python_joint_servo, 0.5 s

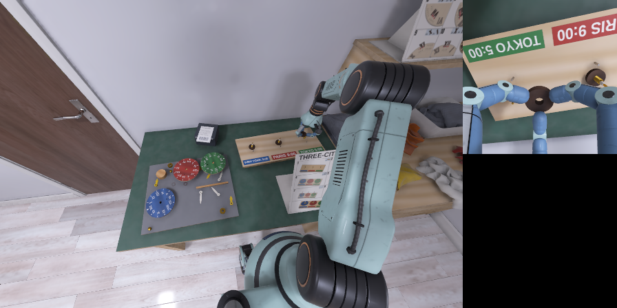R joints 25 46 78 3 52 -80, 540 -250 110, 0 1 -100, 60 80 0, 29, tips 0 -23 132, 19 10 133, -20 11 132. Torso joints 313. Base. Head -7 56. Camera 40 201 733, 56 -7 -83, -13 -99 0
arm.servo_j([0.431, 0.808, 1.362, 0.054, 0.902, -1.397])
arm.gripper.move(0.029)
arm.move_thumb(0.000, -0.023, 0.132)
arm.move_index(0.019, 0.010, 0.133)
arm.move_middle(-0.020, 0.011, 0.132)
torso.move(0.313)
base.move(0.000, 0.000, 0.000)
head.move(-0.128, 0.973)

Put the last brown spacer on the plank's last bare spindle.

arm.servo_j([0.483, 0.948, 1.104, 0.055, 1.019, -1.295])
arm.gripper.move(0.014)
arm.move_thumb(0.000, -0.021, 0.132)
arm.move_index(0.016, 0.009, 0.131)
arm.move_middle(-0.017, 0.009, 0.131)
